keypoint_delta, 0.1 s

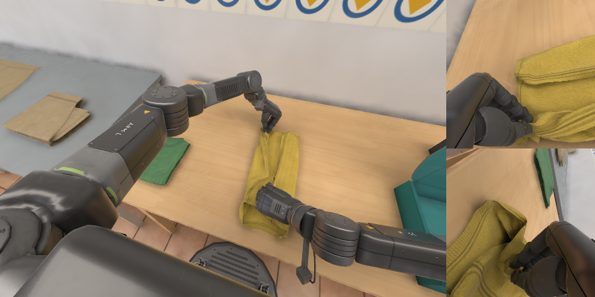R 130 524 190, 18 82 54, -94 -2 34, 0, tips 13 41 124, 21 52 126, 1 50 126, -13 47 122, -27 49 109. L 174 535 493, -5 99 -13, -99 -6 -10, 0, tips 15 -40 126, 22 -51 126, 3 -48 125, -13 -47 122, -28 -49 109. Base. Head 18 51. Camera 566, -1 80 59, 100 2 0

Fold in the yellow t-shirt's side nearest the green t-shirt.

R502501498500500501500500501t506532484i499480491m503489494r500500500l500501500 L501501499501500500501500500t504465483i496520491m502508496r500499500l500499500 B500500500
